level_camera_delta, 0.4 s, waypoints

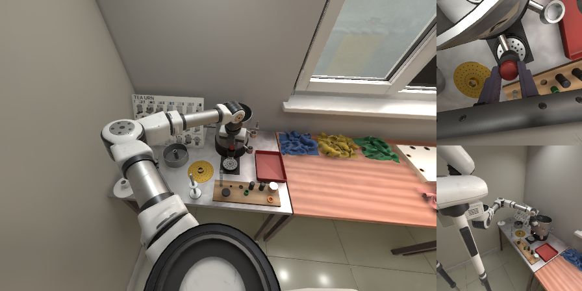R 66 572 510, 4 99 13, 97 0 -26, 27. Base. Camera 743, 0 74 67, 100 0 0

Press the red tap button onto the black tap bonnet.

R500515500500500500474
